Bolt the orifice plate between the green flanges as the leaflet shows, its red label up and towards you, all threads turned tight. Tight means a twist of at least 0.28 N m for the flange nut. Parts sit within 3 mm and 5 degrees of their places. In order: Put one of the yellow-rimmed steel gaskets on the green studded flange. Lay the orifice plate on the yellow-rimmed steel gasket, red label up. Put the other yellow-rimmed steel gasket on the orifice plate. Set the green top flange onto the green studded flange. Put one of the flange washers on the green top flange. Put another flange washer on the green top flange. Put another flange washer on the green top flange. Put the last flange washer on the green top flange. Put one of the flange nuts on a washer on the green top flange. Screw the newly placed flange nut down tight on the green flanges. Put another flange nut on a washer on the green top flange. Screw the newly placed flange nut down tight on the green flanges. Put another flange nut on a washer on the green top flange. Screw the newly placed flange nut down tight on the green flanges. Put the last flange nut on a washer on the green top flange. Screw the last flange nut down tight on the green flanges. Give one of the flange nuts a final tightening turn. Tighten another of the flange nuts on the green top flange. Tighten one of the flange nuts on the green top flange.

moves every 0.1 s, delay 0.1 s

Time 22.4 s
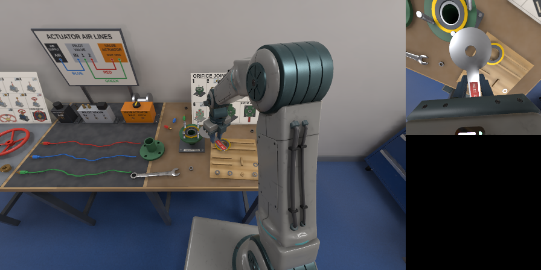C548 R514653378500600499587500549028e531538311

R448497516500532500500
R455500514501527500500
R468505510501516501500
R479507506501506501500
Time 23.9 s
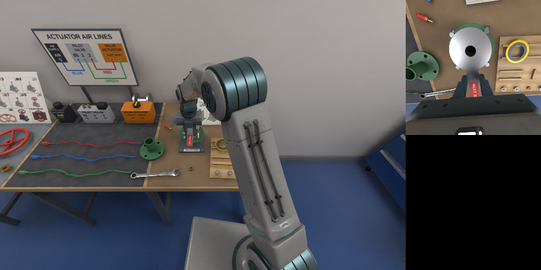C548 R487655386500600500600500499028e515547318

R500505500
R500506500
R500508499
R500511499501500500500
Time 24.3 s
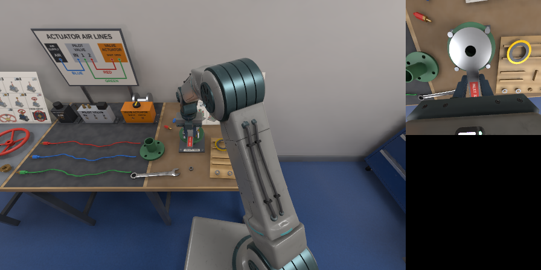C548 R487658386500600499600500500028e514548319

R500512500
R501513500
R500512501
R500511500
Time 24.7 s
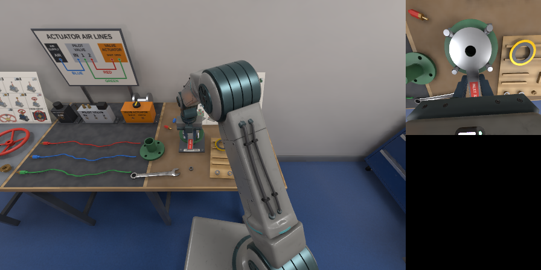C548 R487663386500600500600500500028e513550321

R500508500
R500505500
R500502500
hold
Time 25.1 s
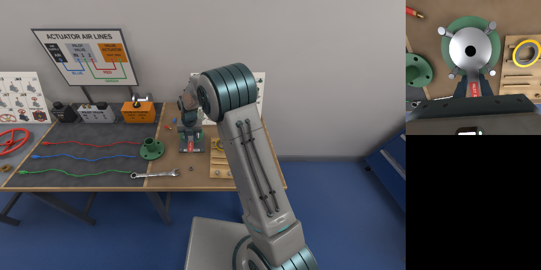C548 R487667386500600500600500500028e513552322

hold
R501501500500500500512
hold
hold
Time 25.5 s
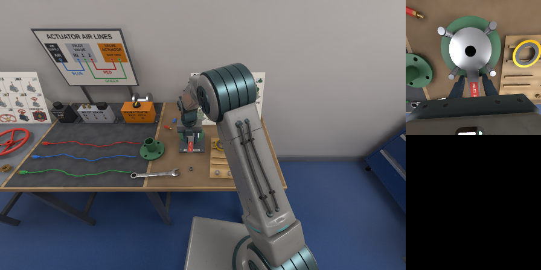C548 R487667386500600500600500500040e513552322

hold
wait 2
R500488499
R501476500
R504467500
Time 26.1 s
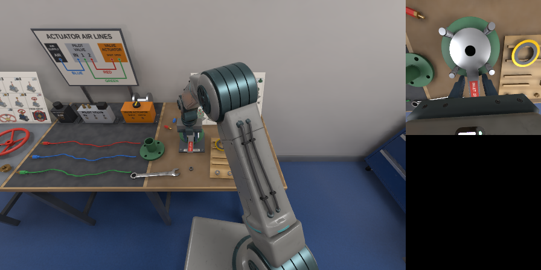C549 R488664386500600500600500499040e513551322

R509466502499500500505
R514471503
R520480504500500500510
R527490505
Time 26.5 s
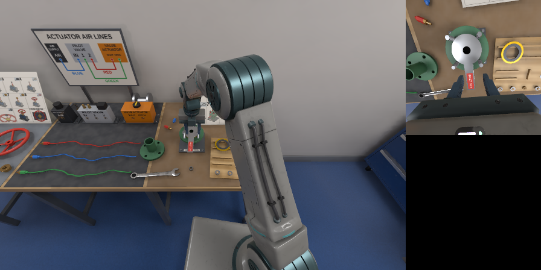C548 R492652387500600500600500499054e517546317

R535498506500500500514e512496500
R543506508
R547511509500500500513
R548515510
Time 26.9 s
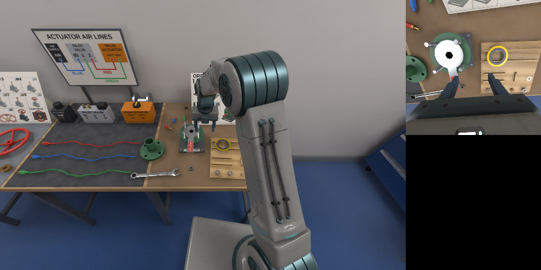C548 R507652390500600500600500500080e523544317

R544519509500500500511
R536524507
R529529506500500500508
R521535504
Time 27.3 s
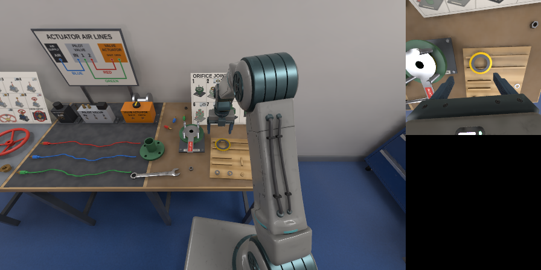C548 R524661393500600500600500500100e530547322

R514538503
R507534502
R503525501
R501513500
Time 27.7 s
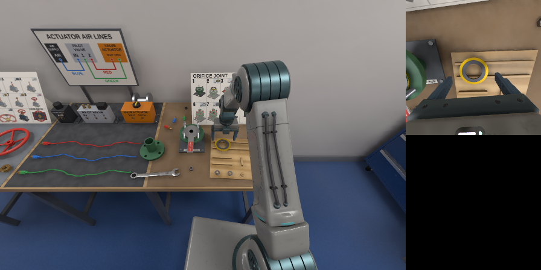C548 R530675394500600500600500500100e532554330

hold
hold
hold
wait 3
R500507500
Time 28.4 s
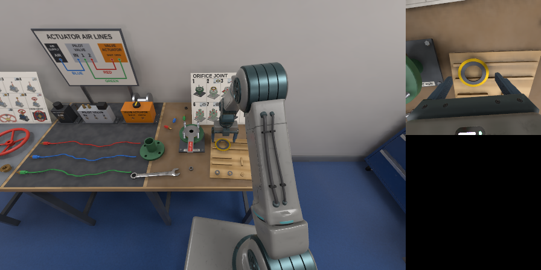C548 R530677394500600500600500500100e532555332

R500514500500500500497
R500516500
R500512499
R500509499
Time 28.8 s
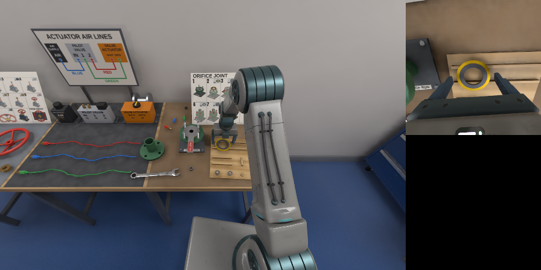C548 R530682394500600500600500500097e532558334

R500507500
R500504500
hold
R500500499500500500460
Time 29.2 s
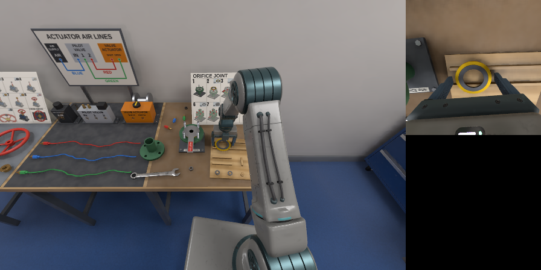C548 R530685394500600500600500500097e532559335

R500500500500500500460
R500500500500500500460
R500500500500500500490
R500500500500500500490
R500500500500500500490
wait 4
R500487500
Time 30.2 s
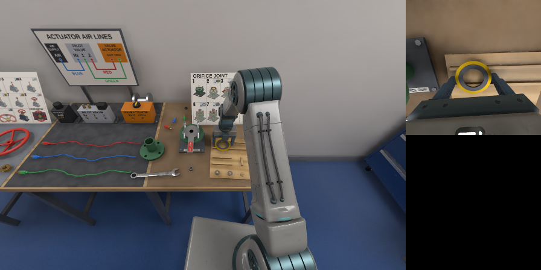C548 R530685394500600500600500500085e532559335

R499473500
R495459501
R489453501
R481452503
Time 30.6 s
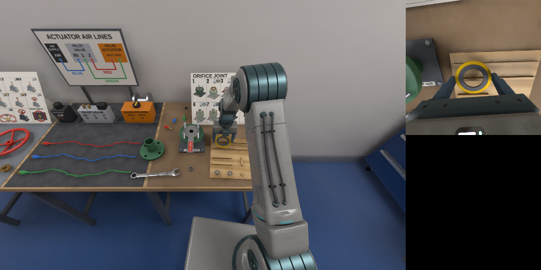C548 R529675394500600500600500500085e532554331

R474458504
R465467507
R457474509
R450482509
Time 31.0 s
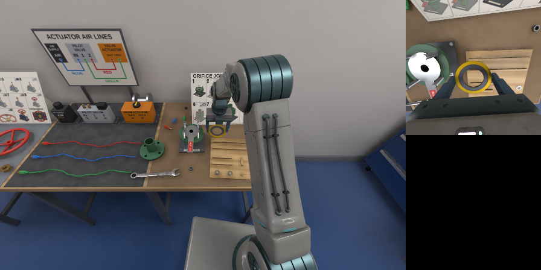C548 R518657396500600500600500500085e528548324

R447489509
R449494509
R456499509
R469504506
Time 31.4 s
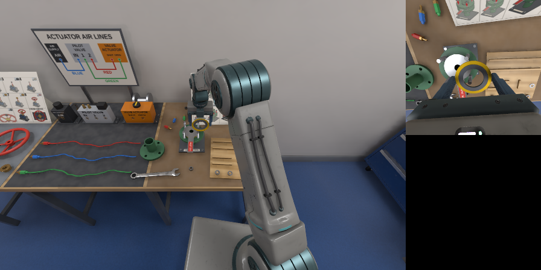C548 R497652400500600500600500500085e519552325

R481509504
R491507502
hold
hold
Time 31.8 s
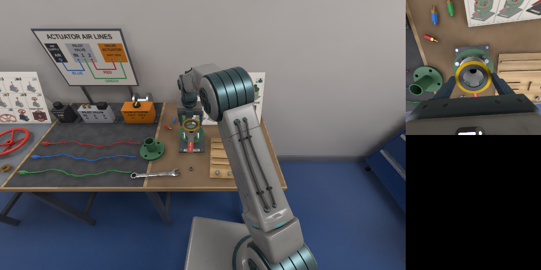C548 R488654402500600500600500500085e514556327

hold
hold
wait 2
R500501500
R500503500
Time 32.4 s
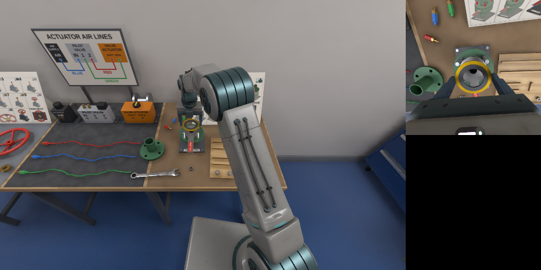C548 R487654402500600500600500500085e514556327

R500504500
R501504499
R501505499
R500506500
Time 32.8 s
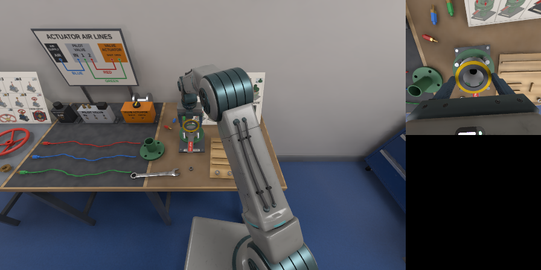C548 R488656402500600500600500500085e514557327

R500509500
R500511500
R500512500
R500511500
